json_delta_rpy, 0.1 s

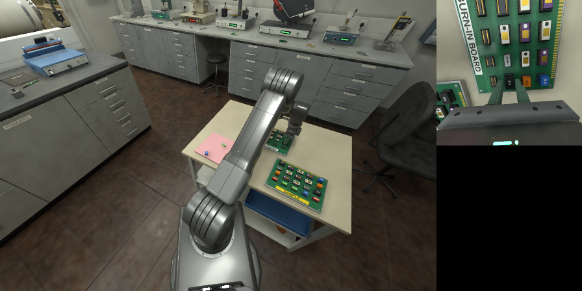R 519 -478 46, 0 0 -100, 79 -61 0, 26. Base. Camera -90 -10 737, 66 -6 -75, -9 -100 0

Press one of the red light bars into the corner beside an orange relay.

{"arm": {"position": {"x": -1.6, "y": 5.3, "z": 5.7}, "rotation": {"roll": 0.0, "pitch": 0.0, "yaw": -0.5}, "grip": 0.20}}
